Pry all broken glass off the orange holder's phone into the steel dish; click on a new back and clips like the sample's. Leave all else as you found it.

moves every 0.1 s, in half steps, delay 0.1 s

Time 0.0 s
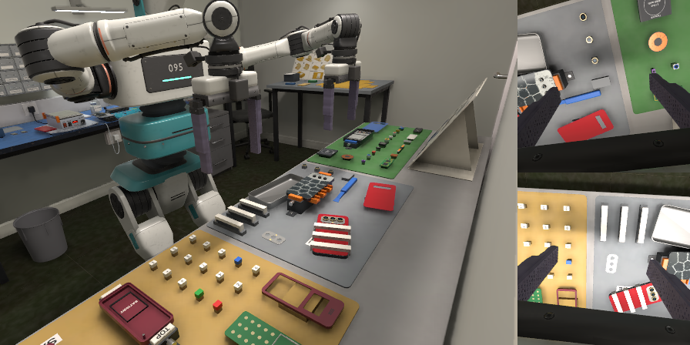C523 R484559400500600500568500574128e410502390 L558563478500600500567500574128e536506549

hold
B500500496
B499500485
B498500471
R498500498 L497500497 B497500457
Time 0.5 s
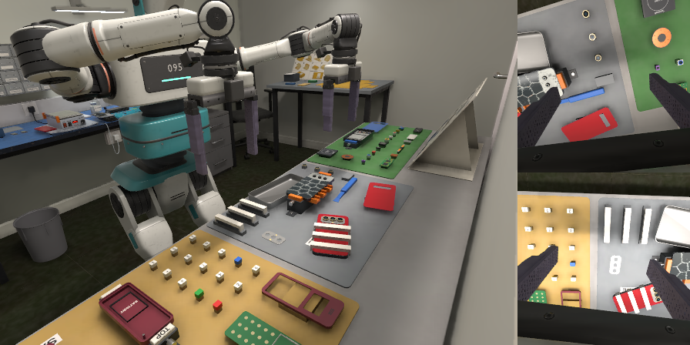C523 R480559398500600500570500572128e408502391 L557563474500600500570500572128e536506547

R498500498 B496500445
R498500498 B496500436
L500498498 B495500430
B495501428
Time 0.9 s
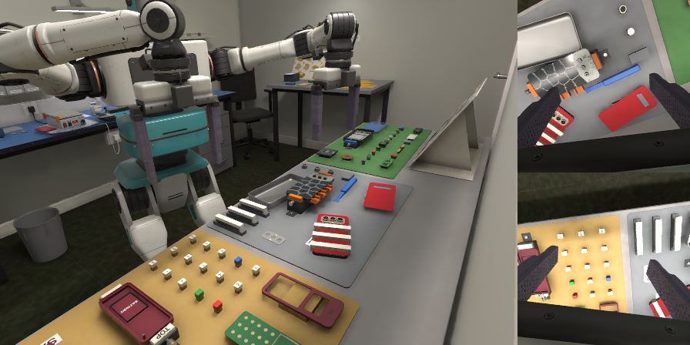C523 R458559388500600500581500558128e387502393 L547563449500600500581500559128e539506527

R498500500 B495501429
B496500432
B496500439
B496500449
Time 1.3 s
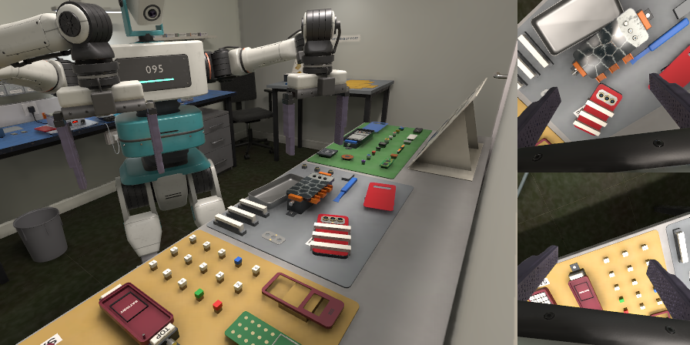C523 R426559382500600500593500538128e355502405 L527563421500600500592500538128e537506494

R502500502 B497500461
L503500503 B499500475
R504500499 B500500489
L504502501
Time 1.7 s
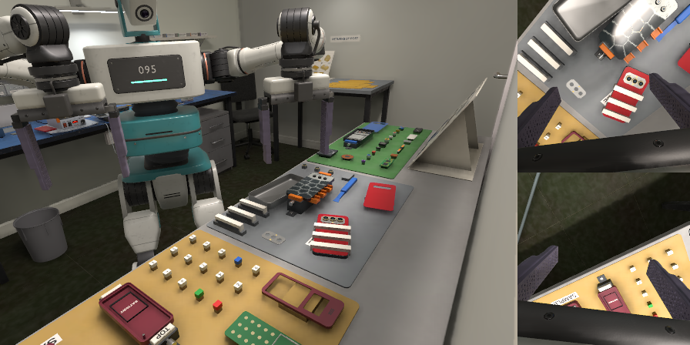C523 R414559382500600500595500530128e346502411 L518563412500600500595500530128e534506485

hold
hold
L498500500
hold
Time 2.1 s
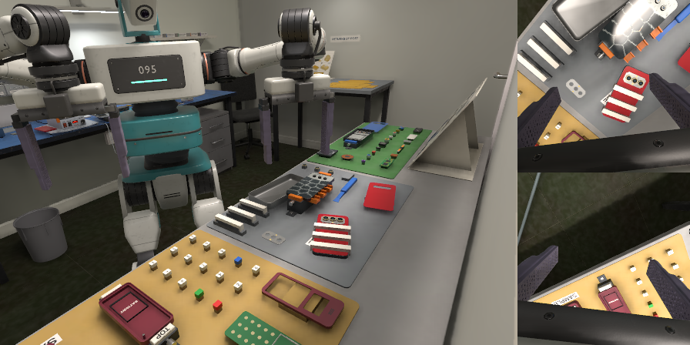C523 R415559382500600500595500530128e346502411 L519563412500600500595500530128e535506485

hold
hold
L502506510500498500460
L503512524500494500460
L508522545500488500460
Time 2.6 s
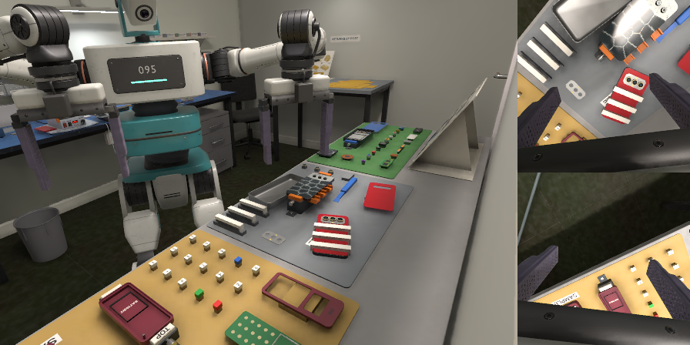C523 R415559382500600500595500530128e346502411 L519564414500600500595500532128e535507486

L512532563500484500500
L515540577500480500500
L515542585500478502460
L513542587500478502460
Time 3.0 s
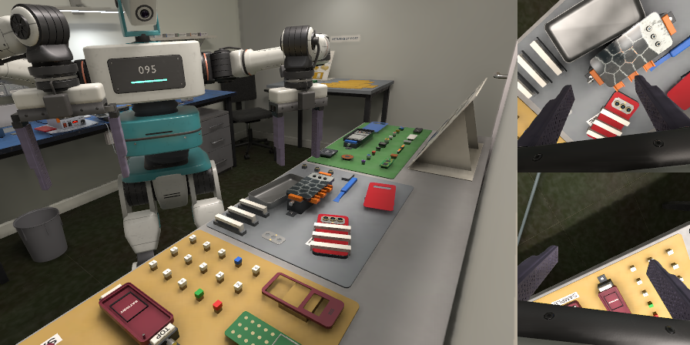C523 R415559382500600500595500530128e346502411 L522571428500600499590500544078e541510498

L515542587502478500463
L515544585502478500500
L515544585502478502500
L514540581502478502500
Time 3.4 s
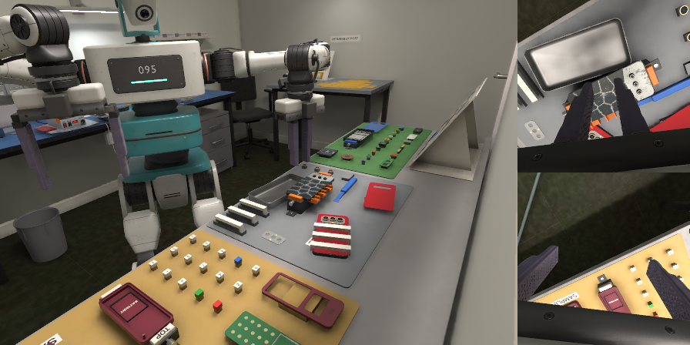C523 R415559382500600500595500530128e346502411 L525581447500600499581500558030e545516517

L512536571500482500500
L507526552500488500500
L505516532502492500500
L503506514
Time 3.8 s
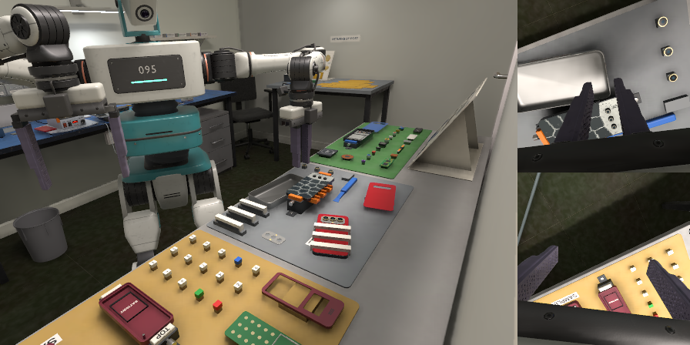C523 R415559382500600500595500530128e346502411 L527587461500600499574500568030e545520533

hold
L500500500
hold
L500502500500500502496
L500514500500498502500
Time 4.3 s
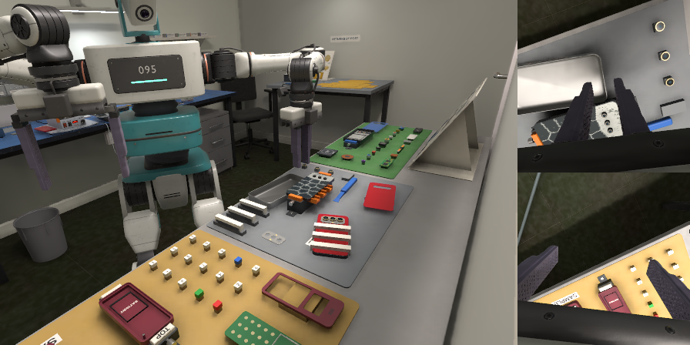C523 R415559382500600500595500530128e346502411 L527588462500600500573500568030e545520535

L500528500
L498540502500498500500
L498546502
L498542500
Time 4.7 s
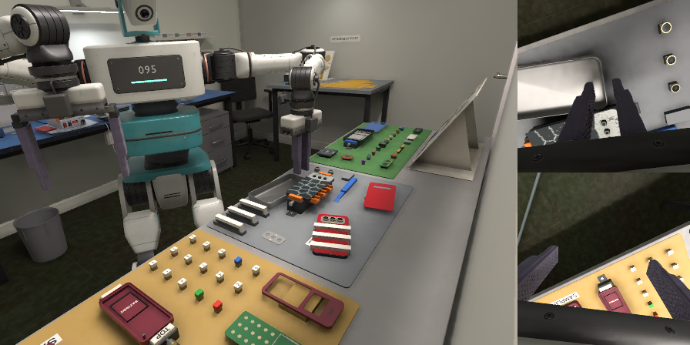C523 R415559382500600500595500530128e346502411 L527596462500600501572500570026e545521534

L500532500
L500518500
hold
hold
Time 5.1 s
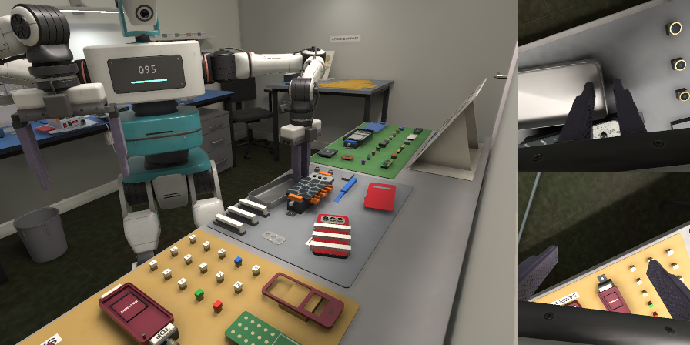C523 R415559382500600500595500530128e346502411 L527601462500600500572500570026e545521534

L500498500500500500474
hold
L500500500
hold
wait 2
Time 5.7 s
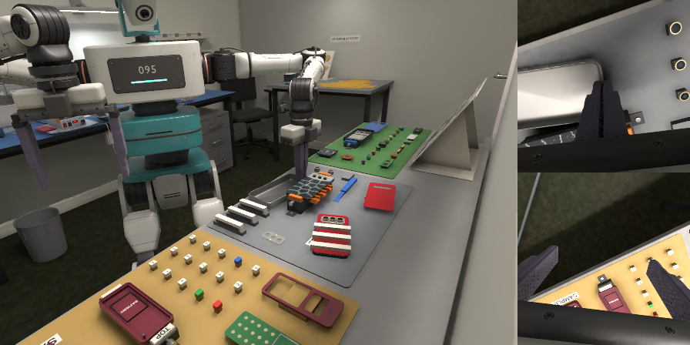C523 R415559382500600500595500530128e346502411 L527601462500600500572500570002e545521534

L500500500500498500500
L500500502500494500500
L501500504500490500500
L503500505500486500500
L503498505500482500500
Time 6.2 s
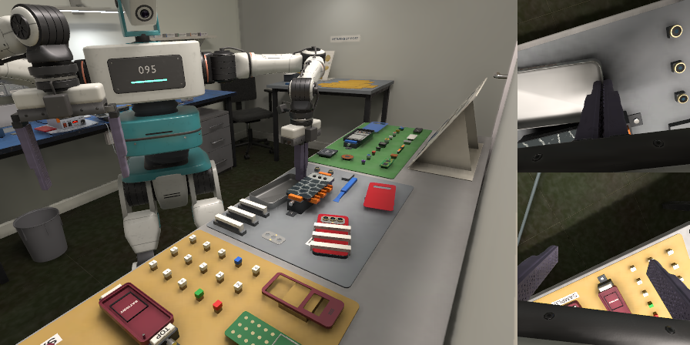C523 R415559382500600500595500530128e346502411 L527601463500600500568500573002e545521535

L503498505500484500500
L501498504500488500522
hold
hold
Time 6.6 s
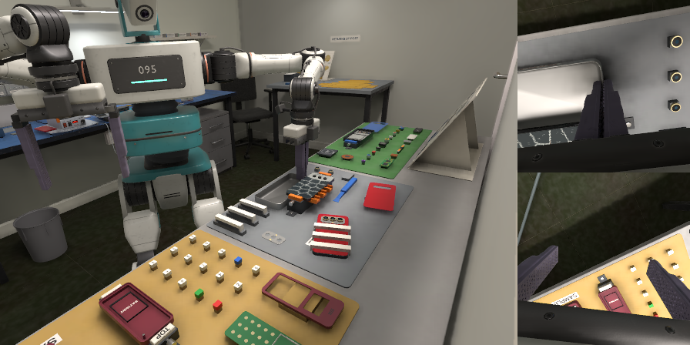C523 R415559382500600500595500530128e346502411 L528600464500600500560500580002e545521536

hold
hold
hold
hold
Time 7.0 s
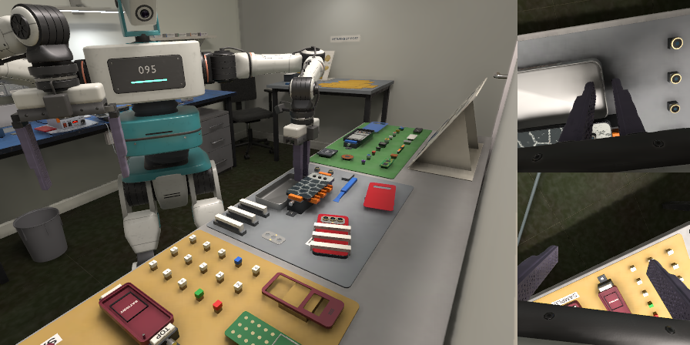C523 R415559382500600500595500530128e346502411 L527600464500600500560500580024e545521536

hold
L500488502
L502474502500496500500
L502458500500474500500
L505450495500450500510
L520456487500438500500
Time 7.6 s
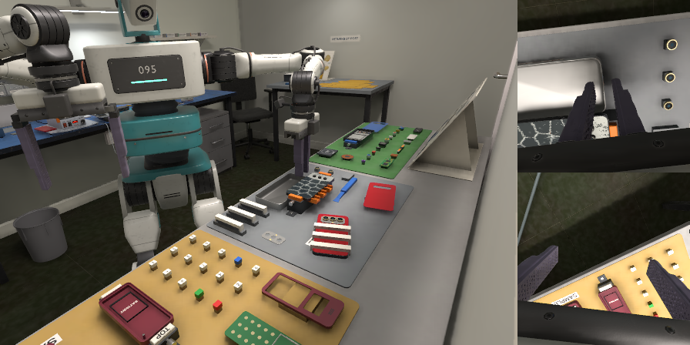C523 R415559382500600500595500530128e346502411 L528593464500600500548500588024e544521537

L534468480500436500500
L545482473500436500500
Re500502500 L549494471500434500500e503490475
L552500468500432500500
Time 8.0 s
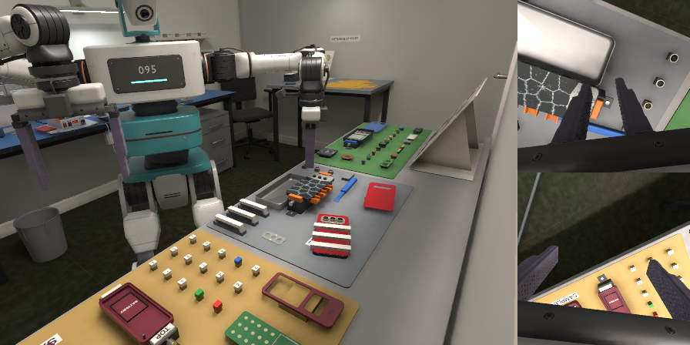C523 R415559382500600500595500530128e346502411 L536587459499600500501500600034e545519533

L554498467500432498500
L553502470500434498500
L553502470500434498500
L551504470500434500500
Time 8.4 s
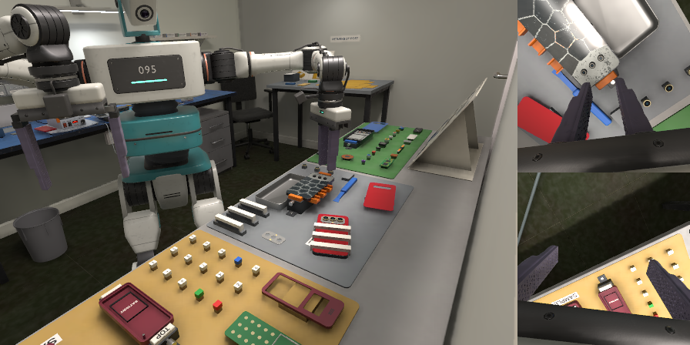C523 R415559382500600500595500530128e346502411 L546587453500600500457500590034e545519528

L547506471500438500500
L536510478500452498500
L524512487500468498500
L511506493500484498500
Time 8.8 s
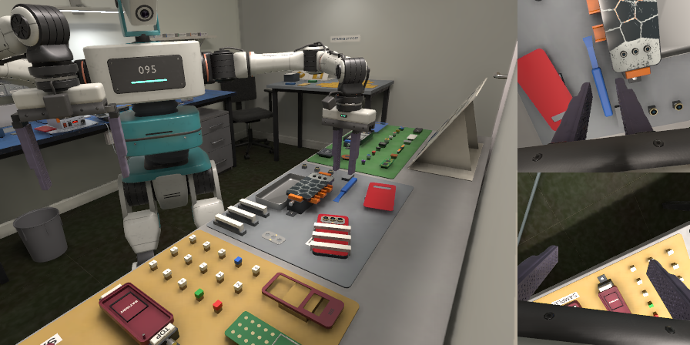C523 R415559382500600500595500530128e346502411 L556589447499600501422499563034e546518521

hold
hold
L498510500498500500490
L498520500
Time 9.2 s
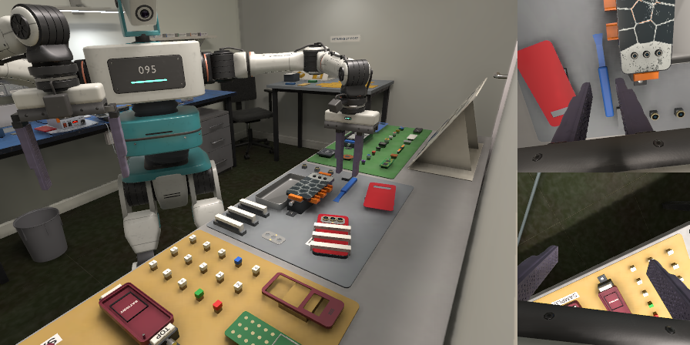C523 R415559382500600500595500530128e346502411 L557590446500600500418500557034e546519520

L498536502
L500544500
L500542500
L500534500
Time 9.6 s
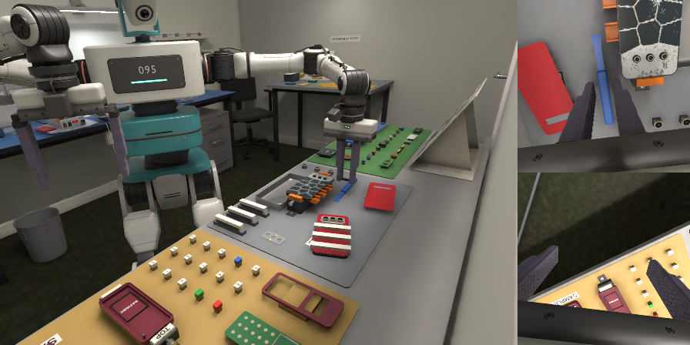C523 R415559382500600500595500530128e346502411 L557597446500600500418500557024e546520520

L500526500
L500520498500500498476e502498498
L500512500e502496498
hold
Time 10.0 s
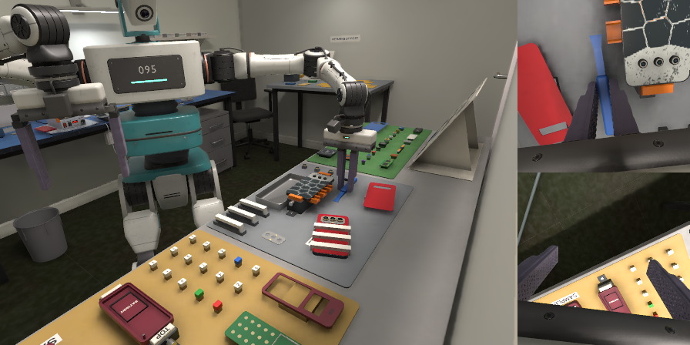C523 R415559382500600500595500530128e346502411 L557602446500600500418500557016e546521519

hold
L500504500
L500494500
L500478500
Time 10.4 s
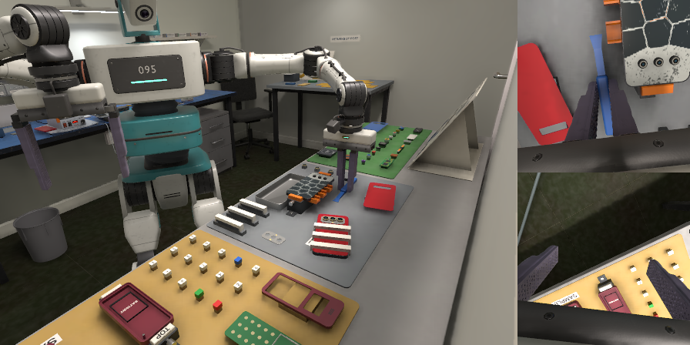C523 R415559382500600500595500530128e346502411 L557602446500600500418500557015e546521519

L500452500
L500436500502506500500
L502440502507528494500
L505452503515552486500
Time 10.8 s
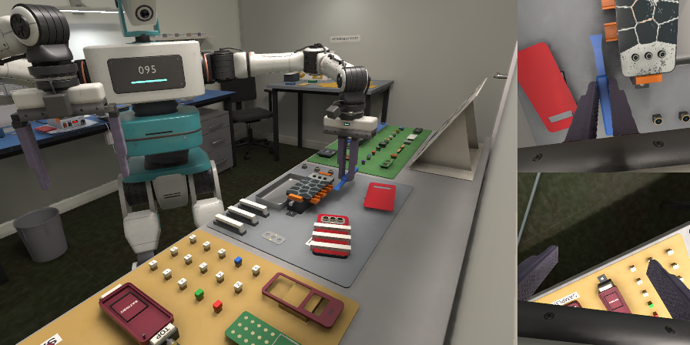C523 R415559382500600500595500530128e346502411 L557592446501600500420501561015e546519520

L507460503518566482500
L508462500516570478500e498484484
L509466496513568477500e499486494
L510470490509568475500e499488504
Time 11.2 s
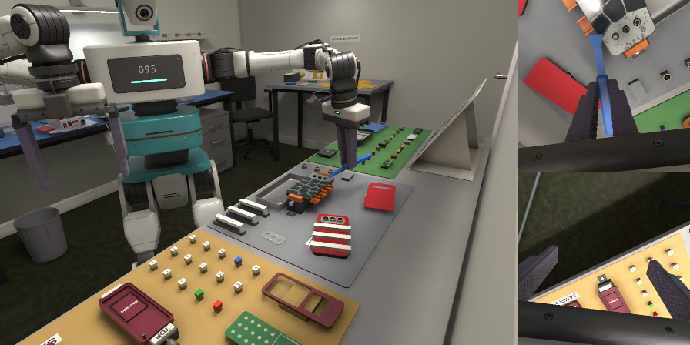C523 R415559382500600500595500530128e346502411 L559583447518598507459501591015e545516517

L515488482507566476500
L516504478503560477500
L512518481500552482500
L507524486499540486500
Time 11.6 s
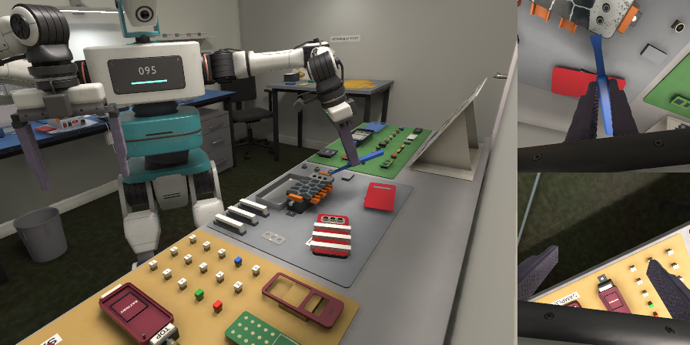C523 R415559382500600500595500530128e346503411 L562581443537593498506500600015e545516518

L505524493498522492500
L502520498
L500512500
hold
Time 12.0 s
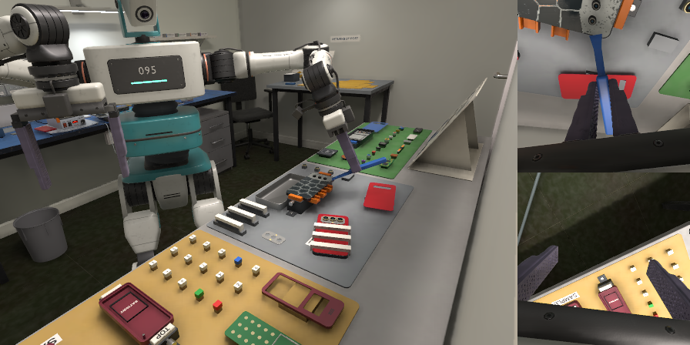C523 R415559382500600500595500530128e346503411 L562585441541591491520500598015e546517521

hold
hold
L499506496
L498504490
L495504485
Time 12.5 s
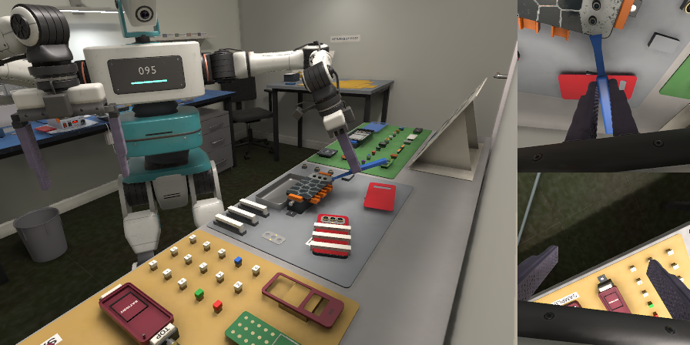C523 R415559382500600500595500530128e346503411 L562585441541591491521500598015e546517520

L490504484
L486504485
L487504487
L483504487
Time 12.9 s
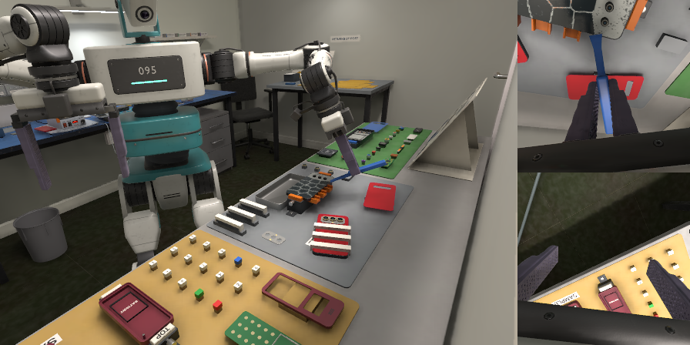C523 R415559382500600500595500530128e346503411 L561585438541591491520500598015e545517517

L481504490500500500500
L480504492500502500500
L482504494500504500500
L481504496500510500500
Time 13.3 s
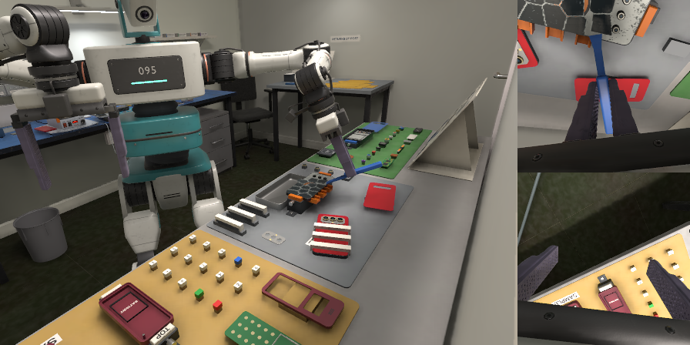C523 R415559382500600500595500530128e346503411 L557585435541591491522500598015e545517514

L478504501500516500500
L480504511500514500500
L479504517500510500500
L478504519500506500500
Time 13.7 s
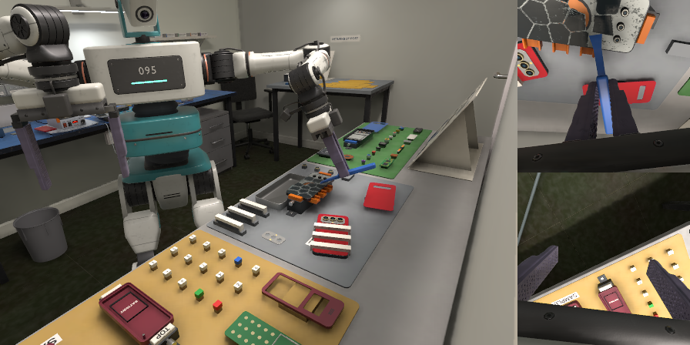C523 R415559382500600500595500530128e346503411 L552585436540591486532500595015e545517518

L478504521500506500500
L476504522
L474504522
L476504522
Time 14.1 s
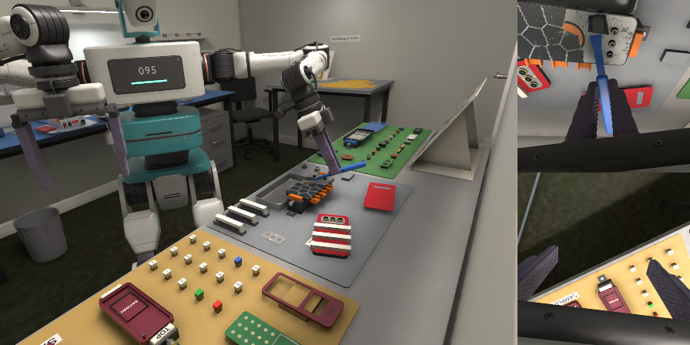C523 R415559382500600500595500530128e346503411 L548585439539591484536501593015e546518521

L482504518
L490504510
hold
L498504502
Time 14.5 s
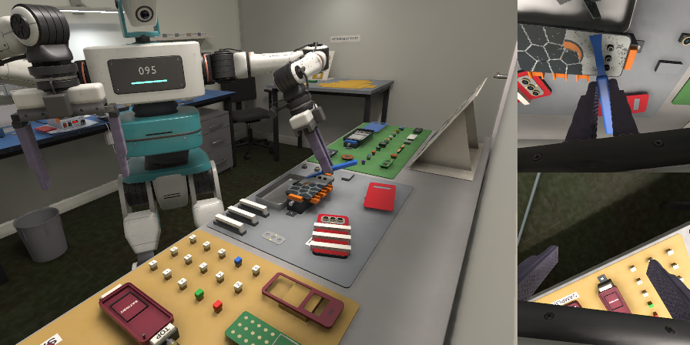C523 R415559382500600500595500530128e346503411 L544585443539591484536501593015e546518522

hold
hold
L504498499500496500500
L511492495500492500500e500490492
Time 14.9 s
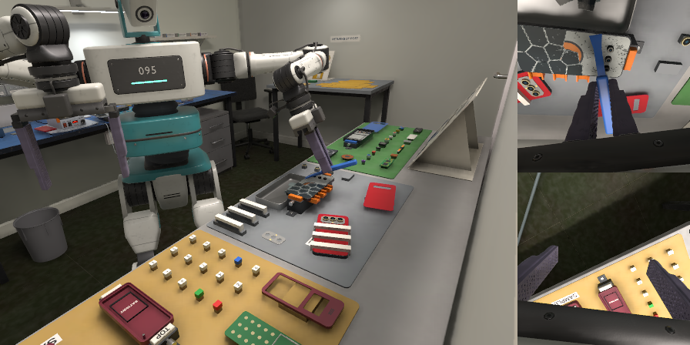C523 R415559382500600500595500530128e346503411 L544585443539591485536500593015e546518522

L532490478500488500500e499488478
L549496464500484500500e498490464
L555500461500482500500
L547500465500484500500
